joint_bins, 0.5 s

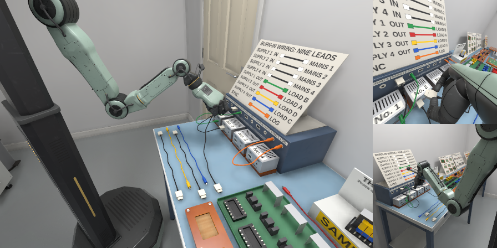R joints 49 13 112 -14 -86 50, 447 -457 143, 35 -2 -94, -11 -99 -2, 7, tips 22 37 128, 24 74 131, 8 53 80, -13 50 71. Torso joints 711. Base. Camera -209 -826 547, 64 55 -53, 63 -77 -4

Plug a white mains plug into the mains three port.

115 161 73 78 122 201 0 128 131 127 128 126 127 128 128 127 128 128 127 128 128 128 128
